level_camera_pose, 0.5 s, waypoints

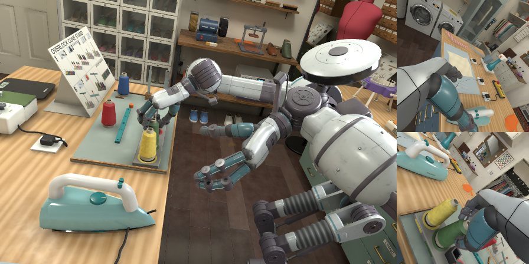R -68 520 882, -31 95 10, -82 -21 -53, 42, tips 21 26 153, 34 88 155, 9 89 155. L 79 360 518, -89 43 13, 3 -22 97, 119, tips 21 14 152, 30 -130 154, 6 -130 154. Base. Camera 1523, 9 51 85, 98 -18 0
R483630470469595510418479447042t500500500i500500500m500500500 L520590380411543513503478597119t500500500i500500500m500500500 B500500500

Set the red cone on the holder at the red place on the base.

R483627471469595510418479447061t500491500i500510500m500510500
